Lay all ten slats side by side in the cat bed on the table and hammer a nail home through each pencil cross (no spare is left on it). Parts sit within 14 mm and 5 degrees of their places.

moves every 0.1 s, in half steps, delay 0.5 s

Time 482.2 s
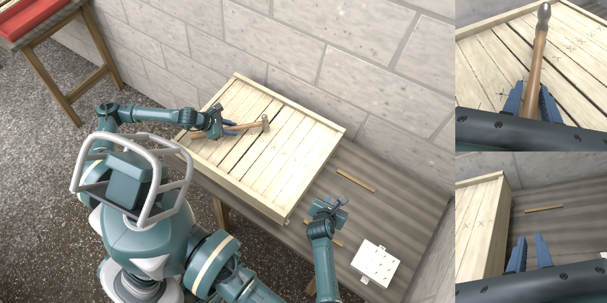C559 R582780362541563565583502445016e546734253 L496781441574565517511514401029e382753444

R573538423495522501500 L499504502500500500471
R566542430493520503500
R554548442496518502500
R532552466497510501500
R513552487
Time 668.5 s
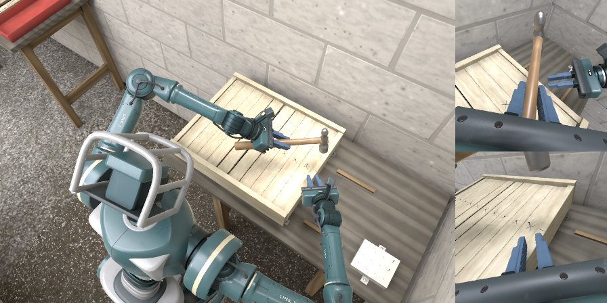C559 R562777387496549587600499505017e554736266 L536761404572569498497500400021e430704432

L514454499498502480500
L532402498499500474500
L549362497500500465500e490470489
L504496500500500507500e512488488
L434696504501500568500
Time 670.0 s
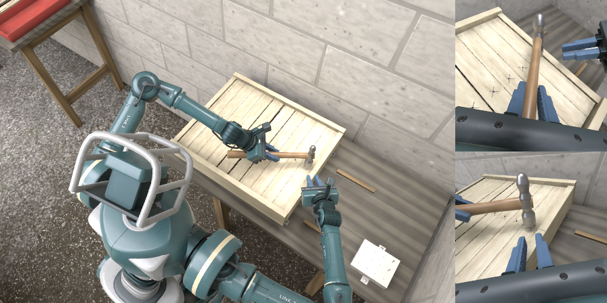C559 R562777387496549587600500505017e554736266 L533769405573569497497500400021e428703433

L502490501500500496500
L525440501500500484500
L549386500500500477500
L511500502501500514500
L441690504503498568500
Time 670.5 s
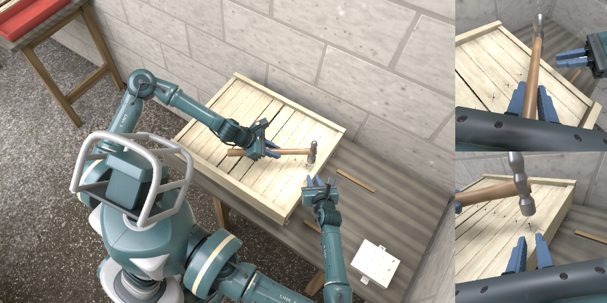C559 R562777387496549587600499505017e554736266 L533765405575566497497499400021e426702433

L432696503502500562500e544548496
L482536499499502509500e507502497
L514440497500500477500
L513450498500500469500
L510470499498502476500
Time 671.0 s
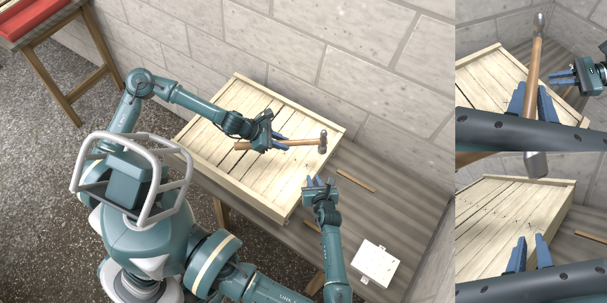C559 R562777387496549587600499505017e554736266 L536761405572569498497500400021e431703431

L512462500498502480500
L532408498499500474500e486480496
L550358498498500464500e487464487
L513466501500500500500e507484488
L443664505501498559500
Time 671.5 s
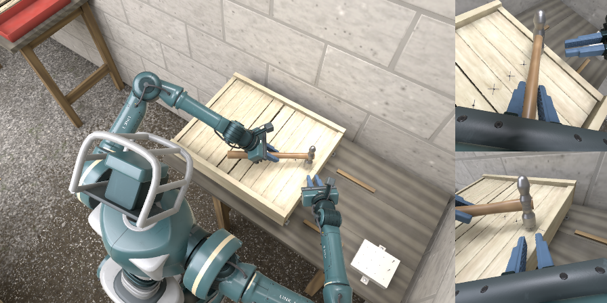C559 R562777387496549587600500505017e554736266 L532771405570571498497500400021e429703432

L427708505501498568500
L473560498500502519500
L511454497501502479500e485480498
L517446499500500469500
L511468497499500474500
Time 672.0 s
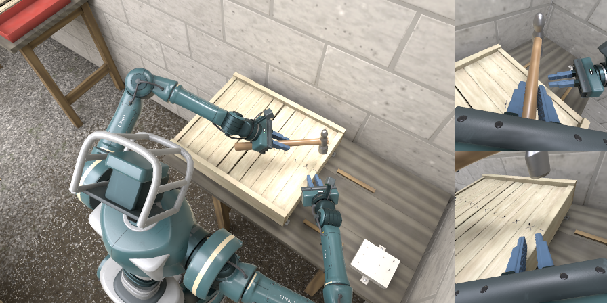C559 R562777387496549587600499505017e554736266 L537760405575566498497500400021e430701430

L510462499498502480500
L527420498498502476500
L549360500500500465500e486468492
L528428501500500488500e502472485
L463612503502500543500e534516490
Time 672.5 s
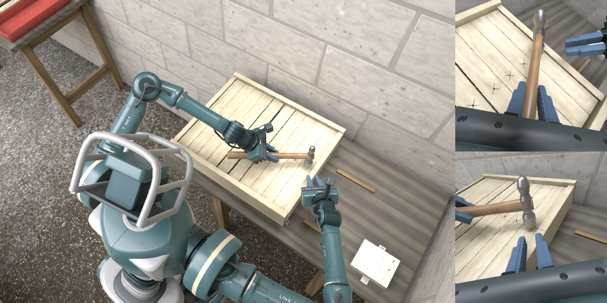C559 R562777387496549587600500505017e554736266 L532772405570572498497500400021e429701431

L424720505500498573500e551558501
L460608501499500532500e522530502
L502476497501502487500
L517438499502502471500
L511462497499500471500
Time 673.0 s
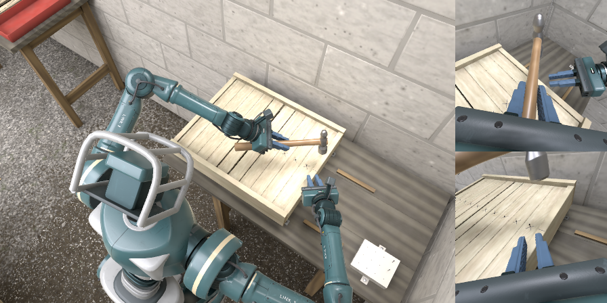C559 R562777387496549587600499505017e554736266 L538756404577564497496500400021e430698429

L510468499497500477500
L520436498499502478500e486488501
L543376498500502469500e486470492
L543382498e492468486
L487540502501498522500e519500488
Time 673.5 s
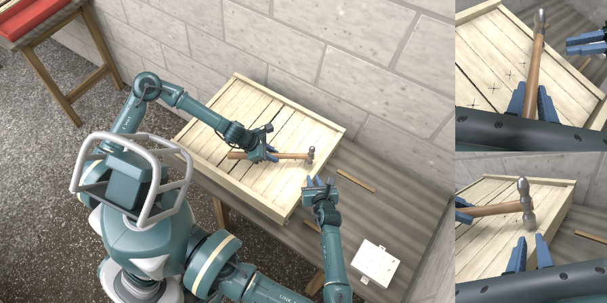C559 R562777387496549587600499505017e554736266 L532772405569572498497500400021e430700430

L431704505501498568500e550550498
L436676505e537546504
L486524501501500494500
L511444497502502471500
L521440496499502471500
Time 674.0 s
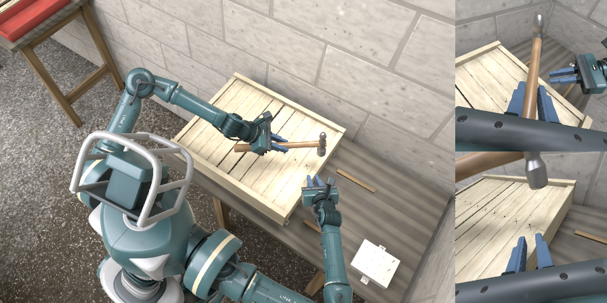C559 R562777387496549587600499505017e554736266 L539753404580560497496500400021e429696428

L514456499497502477500
L503462499499500483500
L496470502500500488500
Le495490497
Le501492494
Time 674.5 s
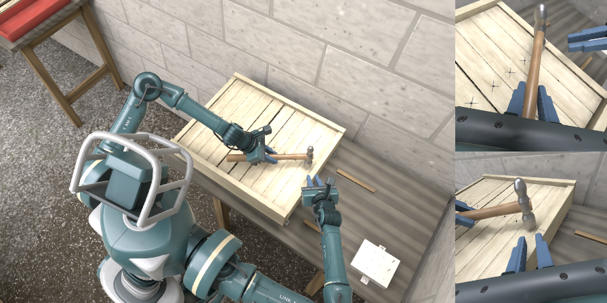C559 R562777387496549587600499505017e554736266 L532772405570571498497500400021e430699429

Le500500500
L500496500e499508506
Le499508506
L500494500
L523440500499500486500
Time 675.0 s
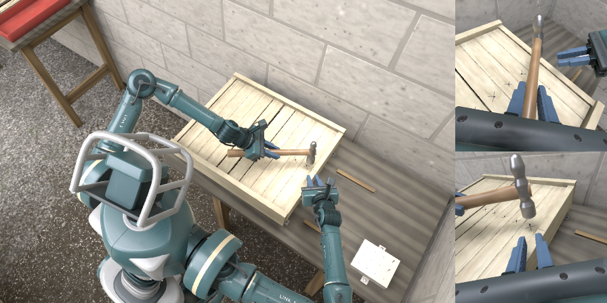C559 R562777387496549587600500505017e554736266 L533767405576565497496500400021e427698430

L554372500499500474500
L528446501501500498500
L466614503501498545500
L426720506500498573500
L453624504500500538500
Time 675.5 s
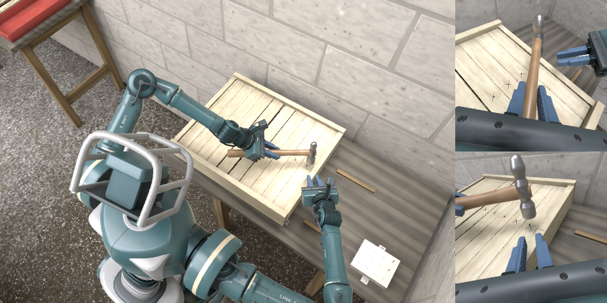C559 R562777387496549587600499505017e554736266 L533766405576565497496500400021e427697430

L495492497501502491500e495488497
L517440499501502472500e482466491
L514462497499502471500
L510470499498500476500
L514452497498500480500
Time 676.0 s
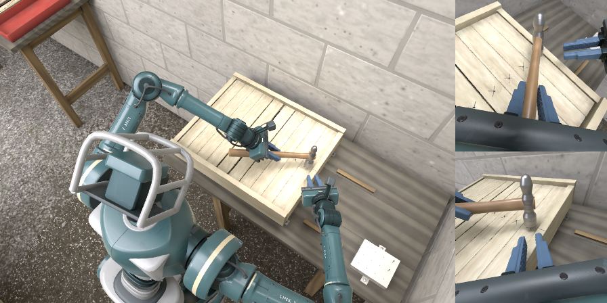C559 R562777387496549587600500505017e554736266 L530780406558582498498499400021e434701428

L538394500501500472500e483476494
L553354502501500468500e485460482
L516458500500500500500e500494496
L454630502501500548500e528546515
L424718505500500570500e548576517
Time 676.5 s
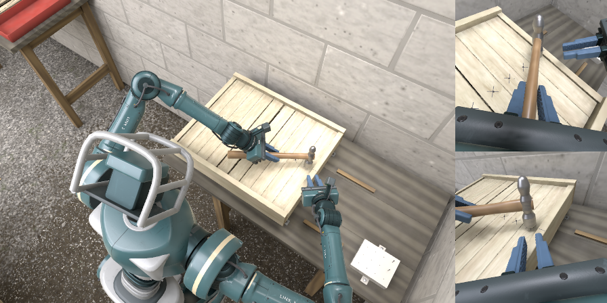C559 R562777387496549587600500505017e554736266 L533770405573568498497500400021e429697428

L454614502501500533500
L492488498501502491500
L513438498500502469500
L513460498498500468500
L511470497498500476500
